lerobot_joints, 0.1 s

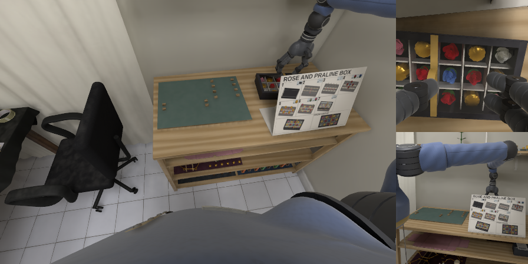R joints 106 55 -118 77 -76 12 27, 839 -592 154, 2 2 -100, 9 100 2, 60, tips 0 -42 177, 15 40 178, -15 41 178. Torso joints 705. Base. Head -6 57. Camera 127 -16 717, 54 -5 -84, -10 -99 -1
{"j1.pos": 105.7, "j2.pos": 54.8, "j3.pos": -117.7, "j4.pos": 77.1, "j5.pos": -75.9, "j6.pos": 12.3, "j7.pos": 27.3, "grip.pos": 39, "thumb_x.pos": 0.0, "thumb_y.pos": -41.6, "thumb_z.pos": 176.7, "index_x.pos": 15.2, "index_y.pos": 40.3, "index_z.pos": 178.1, "middle_x.pos": -15.2, "middle_y.pos": 40.8, "middle_z.pos": 178.5, "t1.pos": 705.0, "forward.pos": 0.0, "left.pos": 0.0, "turn_left.pos": 0.0, "pan.pos": -5.9, "tilt.pos": 56.6}

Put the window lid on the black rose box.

{"j1.pos": 107.7, "j2.pos": 54.2, "j3.pos": -119.5, "j4.pos": 83.9, "j5.pos": -75.1, "j6.pos": 12.1, "j7.pos": 34.2, "grip.pos": 39, "thumb_x.pos": 0.0, "thumb_y.pos": -42.4, "thumb_z.pos": 176.6, "index_x.pos": 15.2, "index_y.pos": 40.5, "index_z.pos": 178.1, "middle_x.pos": -15.2, "middle_y.pos": 41.0, "middle_z.pos": 178.4, "t1.pos": 705.6, "forward.pos": 0.0, "left.pos": 0.0, "turn_left.pos": 0.0, "pan.pos": -5.8, "tilt.pos": 56.6}
